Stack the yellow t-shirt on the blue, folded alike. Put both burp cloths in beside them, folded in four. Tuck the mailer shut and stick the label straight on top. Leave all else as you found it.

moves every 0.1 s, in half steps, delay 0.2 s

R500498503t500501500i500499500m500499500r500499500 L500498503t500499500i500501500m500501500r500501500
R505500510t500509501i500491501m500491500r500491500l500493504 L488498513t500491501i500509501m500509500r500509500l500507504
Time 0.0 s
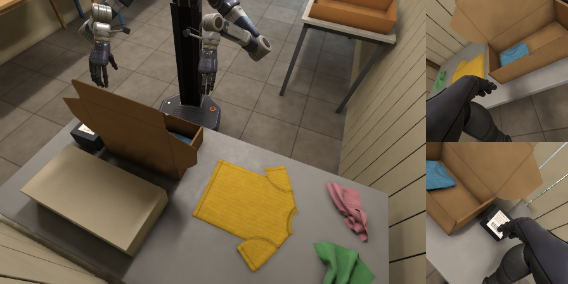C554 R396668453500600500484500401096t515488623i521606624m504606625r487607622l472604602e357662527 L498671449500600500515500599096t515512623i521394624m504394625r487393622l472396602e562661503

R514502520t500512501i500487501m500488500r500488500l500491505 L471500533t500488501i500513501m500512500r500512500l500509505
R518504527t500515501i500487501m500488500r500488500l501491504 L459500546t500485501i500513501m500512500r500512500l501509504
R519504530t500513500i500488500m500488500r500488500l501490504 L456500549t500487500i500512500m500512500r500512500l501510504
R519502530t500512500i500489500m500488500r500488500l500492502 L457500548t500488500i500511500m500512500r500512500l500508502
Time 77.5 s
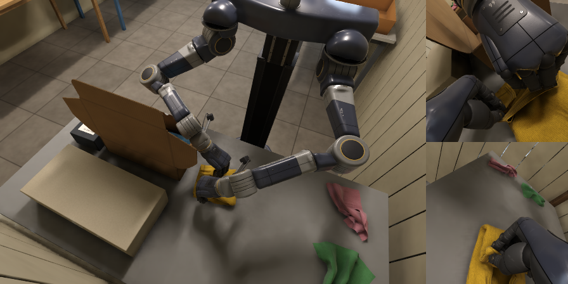C554 R516701360502600499590498456000t515538625i522552626m503548625r487547622l473549609e448655433 L506701334502600499590498456000t514459625i522450626m504448625r488453622l473451609e602635335

R518466495500500503500 L518468495501498501500
R518468495 L518468495500500503500
R522470493501500501500 L521472492500500503500
R526472491 L526474491
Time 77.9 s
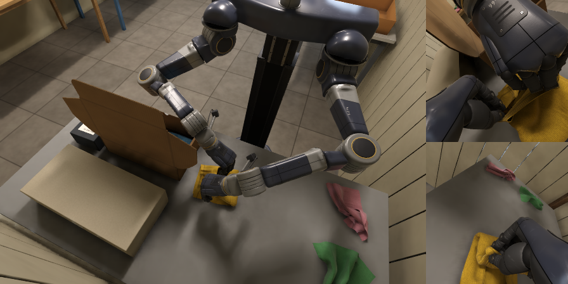C554 R520694359500600500590499456000t515538625i522552626m503548625r487547622l473549609e448652427 L510694332501600500590499456000t514459625i522450626m504448625r488453622l473451609e607632335

R528474490500498500500 L528474490
R528474490 L528474490e518482498
R528474490 L526474489500498500500
R526474491 L528476490
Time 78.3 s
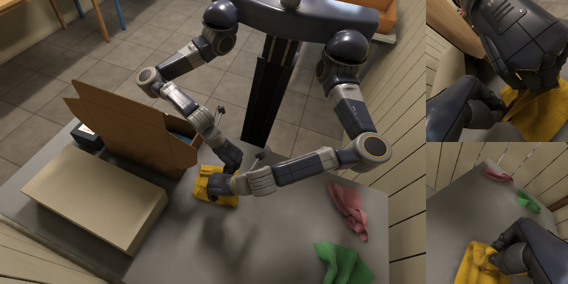C554 R526688356500600500590500457000t515538625i522552626m503548625r487547622l473549609e450649420 L515689330500600500590500456000t514459625i522450626m504448625r488453622l473451609e613629334

R526474491e510482468 L526476491
R528474490500498500500e508478467 L526474491
R528474490 L528474490
R528474490 L528476490501498499500
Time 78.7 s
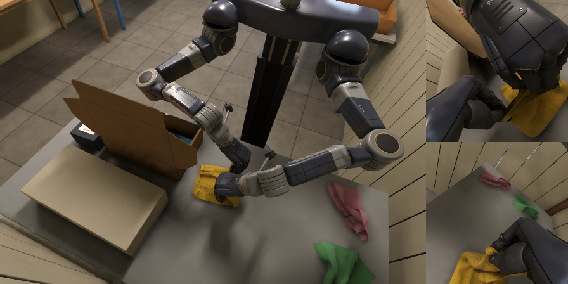C554 R532682354500600501591500458000t515538625i522552626m503548625r487547622l473549609e452645413 L522682327500600500590500457000t514459625i522450626m504448625r488453622l473451609e618626334

R531484490 L529484488
R535494488 L531494490
R536498487 L532498488e519496503
R535498485500498500500 L532498488
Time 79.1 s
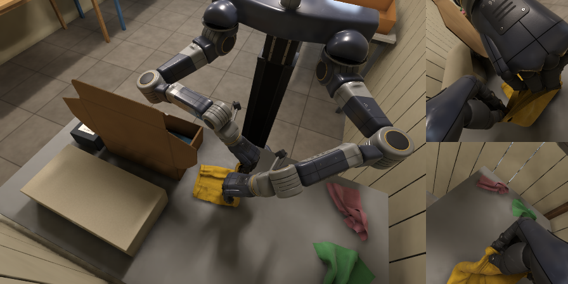C554 R538678351500600501591500458000t515538625i522552626m503548625r487547622l473549609e455642406 L528679324500600500591500458000t514459625i522450626m504448625r488453622l473451609e623626335

R533498487 L532498488
R535498488 L532498488500498500500
R536498487e525492472 L532498488
R536498487497498500500e524488473 L533498487
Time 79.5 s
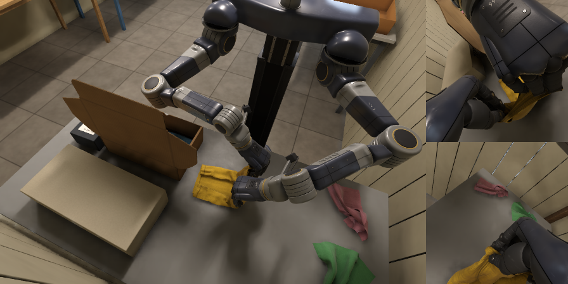C554 R547678347500600501591500459000t515538625i522552626m503548625r487547622l473549609e461642400 L536679321500600500591500459000t514459625i522450626m504448625r488453622l473451609e629625337

R535498488 L532496488
R535498488 L530498487
R533502487 L530504487
R533510487 L529510488
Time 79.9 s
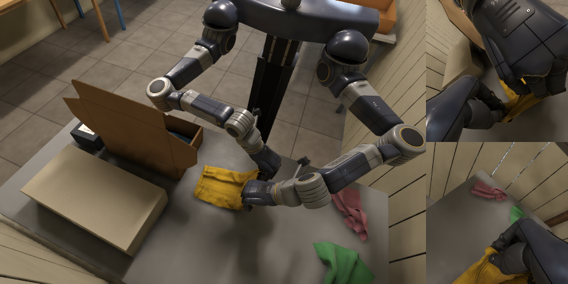C554 R554678344500600500591500460000t515538625i522552626m503548625r487547622l473549609e466640394 L542679318500600500591500459000t514459625i522450626m504448625r488453622l473451609e634626338

R533512487 L529512488e517500508
R533512487 L531512490e517500508
R533512490500500500500 L531510490
R533512490 L529512488
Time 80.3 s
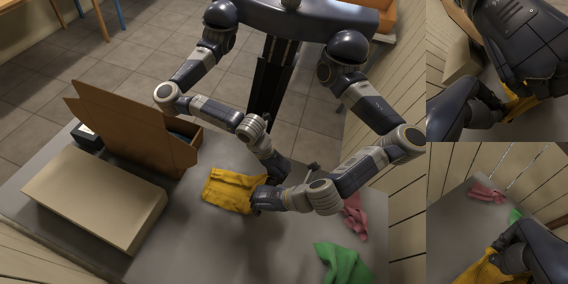C554 R562680340500600500591500460000t515538625i522552626m503548625r487547622l473549609e473640390 L550681315500600500591500459000t514459625i522450626m504448625r488453622l473451609e638627340

R533512487 L529512488
R533512487e530498484 L529512488
R532512488e530496484 L529512488
R529510488e529498486 L529510491
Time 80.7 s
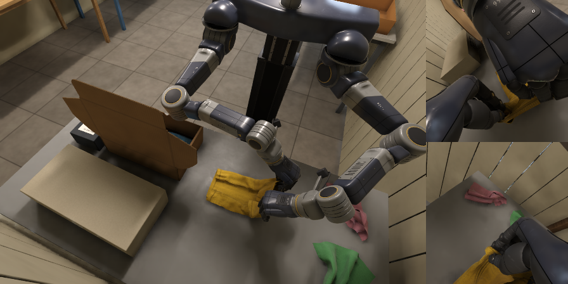C554 R570683337500600501592500460000t515538625i522552626m503548625r487547622l473549609e480640386 L557684311500600500591500459000t514459625i522450626m504448625r488453622l473451609e641629342

R518506495 L517506496
hold
hold
hold
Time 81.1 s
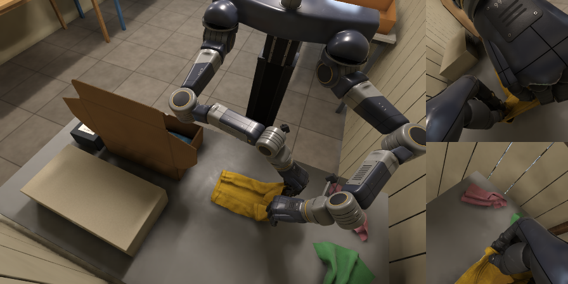C554 R575685335500600500591500460000t515538625i522552626m503548625r487547622l473549609e484640384 L561686310500600500591500459000t514459625i522450626m504448625r488453622l473451609e643630343

hold
hold
hold
hold
hold
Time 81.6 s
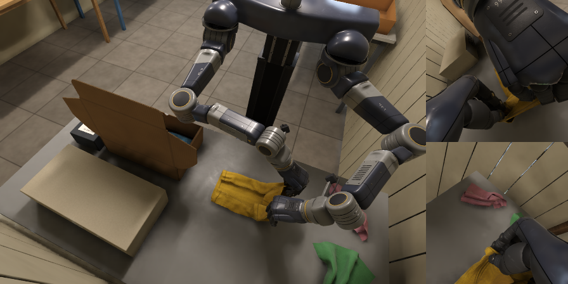C554 R574685335500600500591500460000t515538625i522552626m503548625r487547622l473549609e484640384 L561686310500600500591500459000t514459625i522450626m504448625r488453622l473451609e643630343

R485490508 L485490508500498500500
R470480516 L473482516
R464476519 L468480517
R466478520 L468482517497500500500e488486492
R467480519500498500500 L470482516
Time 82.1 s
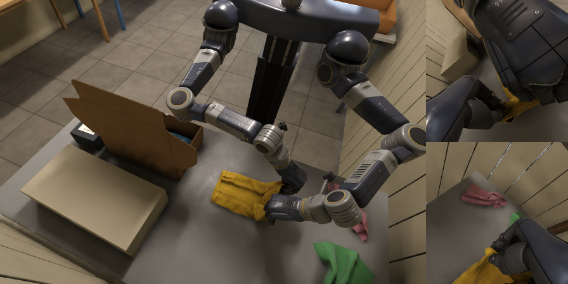C554 R569682337500600500591500460000t515538625i522552626m503548625r487547622l473549609e479640386 L556683312500600500592500460000t514459625i522450626m504448625r488453622l473451609e641629342

R466480517 L471482517500498500500
R466482517500500497500 L468486517499498499500
R466486517498500496500e466500523 L467488516498500496500
R466490517497500495500 L467488516498500496500
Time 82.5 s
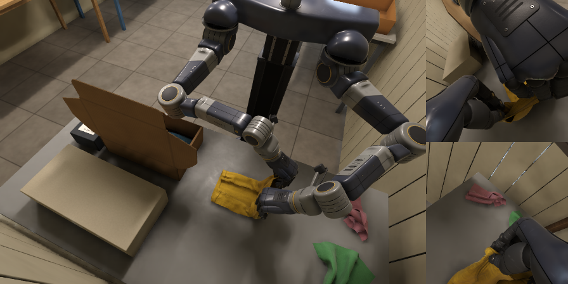C554 R563678340501600500592499460000t515538625i522552626m503548625r487547622l473549609e472640390 L550680315500600499592499460000t514459625i522450626m504448625r488453622l473451609e638626340

R464490519497500495500 L468490517497500495500
R467490519498500496500 L467490519497500495500
R467490519500500494500 L468490517497500495500e468478488
R467496516498500493500 L470496516497500495500
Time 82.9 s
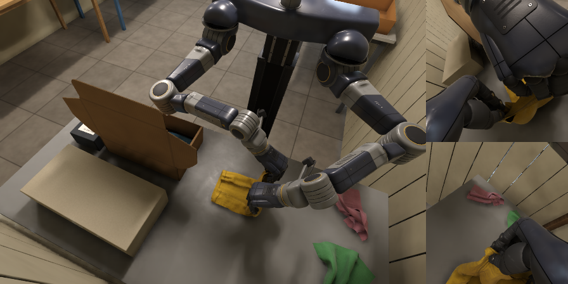C554 R555676344505600498592495460000t515538625i522552626m503548625r487547622l473549609e465641396 L543678318504600498592495461000t514459625i522450626m504448625r488453622l473451609e632623338

R468502517497500492500 L470502516497500492500
R468504517497500492500 L471506517497500492500
R468506517497500492500e477518541 L471506517497500492500
R470506516495500493500 L471504514495500493500
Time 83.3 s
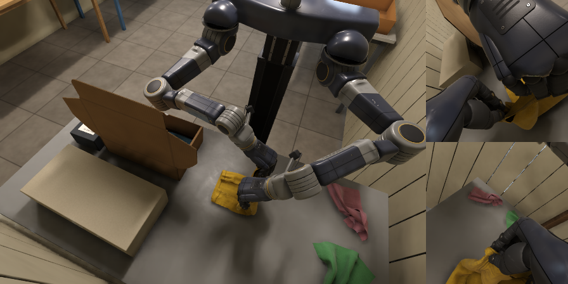C554 R548676347510599496591489460000t515538625i522552626m503548625r487547622l473549609e459646405 L536678321510599495591489461000t514459625i522450626m504448625r488453622l473451609e625620335

R470506516495500493500 L471504514495500493500
R471510517497498492500 L474510514497500492500
R473516516497498492500 L474514514497500492500
R471518514498500493500 L474514514495500493500
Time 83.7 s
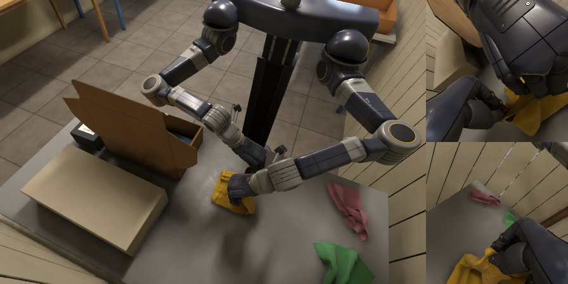C554 R541677351518598492590481461000t515538624i522552626m503548625r487547622l473549609e454651415 L530680324517598493590482461000t514459625i522450626m504448625r488453622l473451609e617618334

R473518516498500493500 L474516514494500492500e462492498
R473516516497500492500 L477516514495500490500e456490498
R474516514497500492500 L477514514497500492500
R477520514497500495500 L478518513497500495500
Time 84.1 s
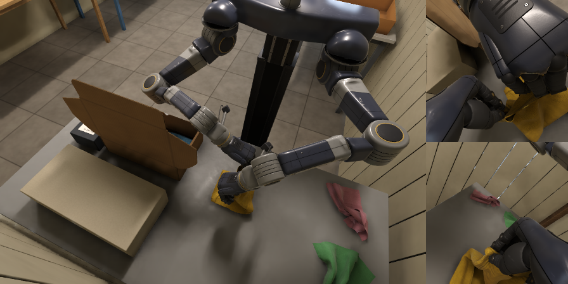C554 R536681353523597491589475462000t515538624i522552626m503548625r487547622l473549609e453658425 L524683326523597490589475462000t514459625i522450626m504448625r488453622l473451609e609616333

R479524511497500495500 L479522511497500495500
R481524510497500495500 L481522510497500495500
R481524510498500496500e503516530 L481522510497500495500
R482522511498500496500e503514530 L482520511498500496500
